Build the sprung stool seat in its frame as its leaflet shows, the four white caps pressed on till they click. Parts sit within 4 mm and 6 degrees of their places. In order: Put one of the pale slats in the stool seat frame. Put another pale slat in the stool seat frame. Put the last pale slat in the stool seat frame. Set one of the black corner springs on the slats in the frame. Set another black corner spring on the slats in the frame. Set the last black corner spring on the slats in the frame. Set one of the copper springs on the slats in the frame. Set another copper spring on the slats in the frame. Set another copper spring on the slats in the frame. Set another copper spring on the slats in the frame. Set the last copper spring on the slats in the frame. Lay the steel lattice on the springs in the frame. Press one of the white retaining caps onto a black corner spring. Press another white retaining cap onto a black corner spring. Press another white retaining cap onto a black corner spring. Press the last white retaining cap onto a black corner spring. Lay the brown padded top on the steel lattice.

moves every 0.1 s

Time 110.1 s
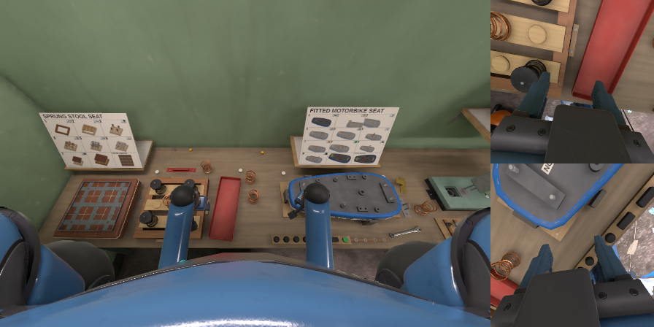C558 R561692311512598512571500430064e545649224 L447692311500599517600500500064e437648221 E500558

B521439500
B520442500
B519446500
B518451499
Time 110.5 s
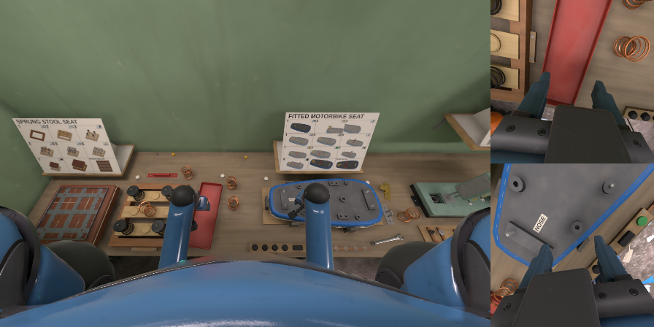C558 R560692311512598512571500430064e546649224 L447692311500599517600500500064e438648222 E500558

B515457499
B513463500
B511470500
B508478500
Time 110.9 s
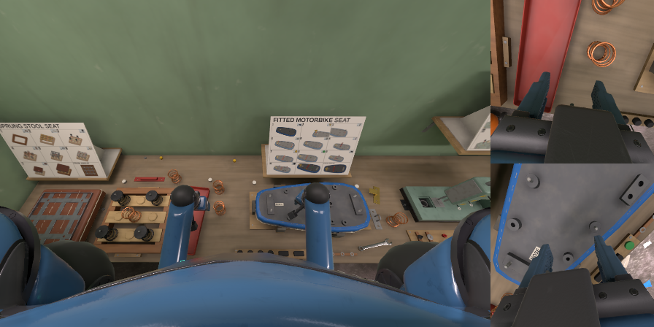C558 R560692311512599512571500430064e547649224 L446692311500599517600500500064e439648222 E500558

B504487500
B502495500
hold
hold
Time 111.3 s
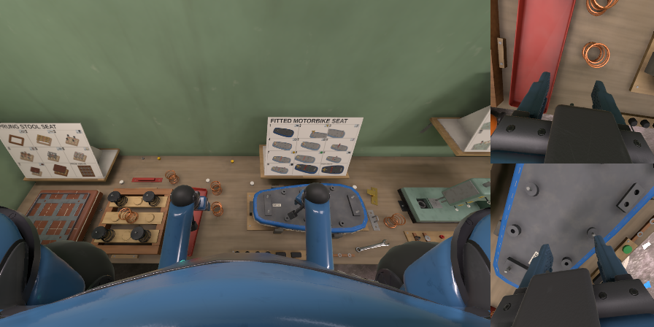C558 R561692311512598513571500430064e549649225 L447692311500599517600500500064e441648223 E500558

hold
R501500500
hold
hold
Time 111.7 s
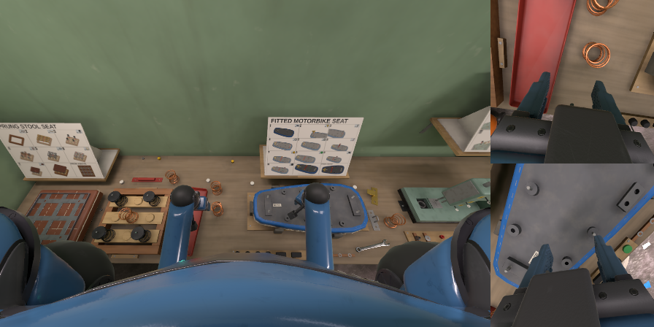C558 R561692311512598512571500430064e549649225 L447692311500599517600500500064e441648223 E500558

hold
hold
R509489499500500499512 L506510505497500500512
R522480498501500499500 L515520511494500500500
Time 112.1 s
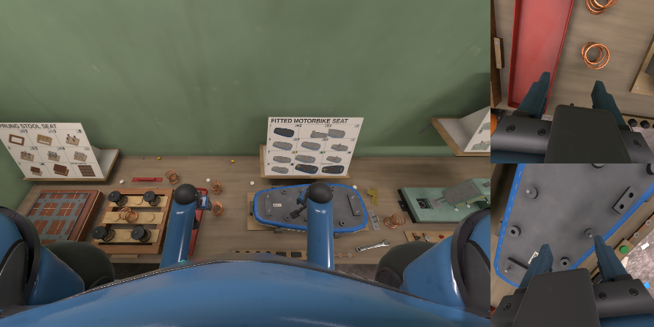C558 R564689311513598513571500430064e549649226 L449695313500599514600500500064e441649225 E500558

R537483498501500499500 L523525518492500500500
R549491497501500499500 L527527521491500500500
R554497497501500498500 L523525517492500500500
R555501497502501498500 L515519511494500499500
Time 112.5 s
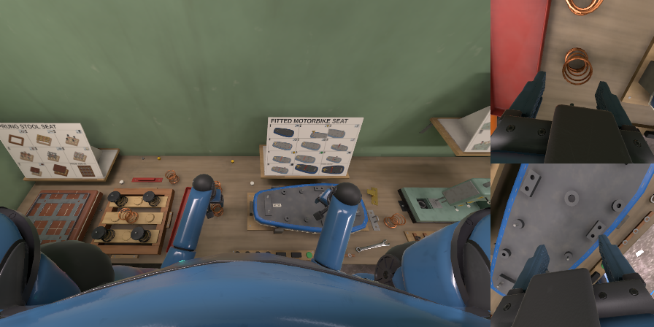C558 R585685309514598515571501430076e545649229 L459707320500600501600500500076e442651240 E500558

R555503495502501498500 L507510505
R554504495501500497500
R554506495501500497500
R554507496
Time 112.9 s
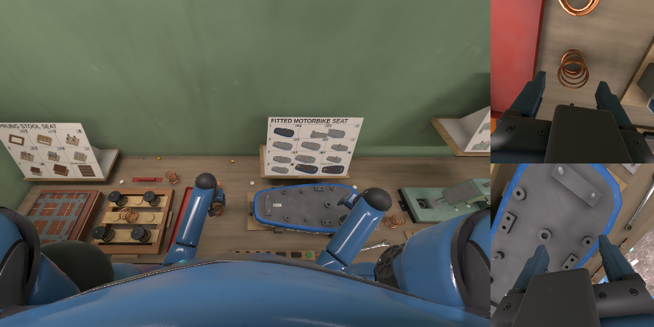C558 R610688307516597517571501429076e547650239 L460708321501600500600499500076e443651243 E500558

R554509497501500498500
R554510497502500497500
R554510497502501497500
R554510497
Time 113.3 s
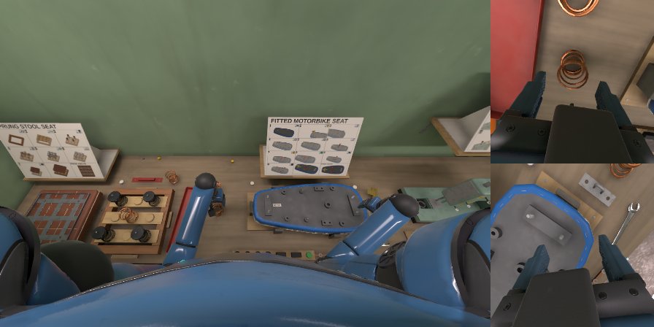C558 R633692306519596520571501429076e557650247 L460708321501600500600499500076e443651243 E500558

R553511496501500498500
R553512496502500497500
R553513497
R553515498501500498500
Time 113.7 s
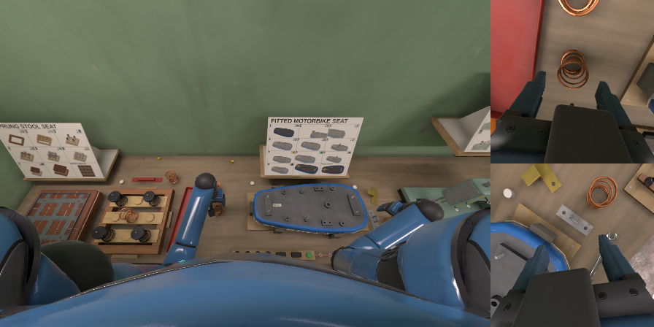C558 R657698304521595522571500429076e572647254 L460708321501600500600499500076e443651243 E500558

R551517499502500498500
R548519499502501498500
R538521500501501498500
R525520501501500498500
